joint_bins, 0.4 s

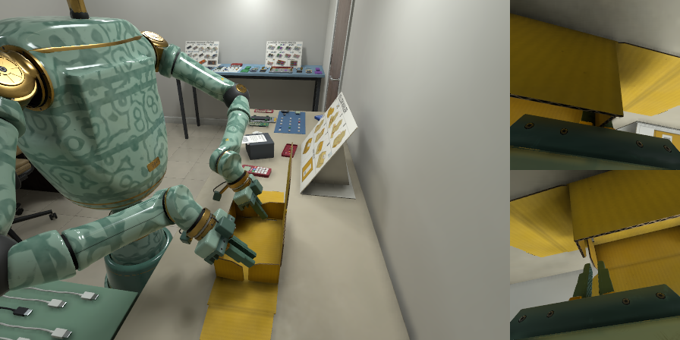R joints 39 46 -71 114 21 -72 93, 489 -185 932, 75 8 -65, -10 99 1, 12. L joints 66 15 -106 92 53 -88 128, 470 45 871, 53 5 -85, -10 99 0, 2. Torso joints 425. Base. Camera 611 -590 1416, -22 83 -51, 97 25 -1

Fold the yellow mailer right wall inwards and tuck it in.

127 184 129 152 157 165 113 34 128 129 128 130 126 126 130 0 127 128 128 128
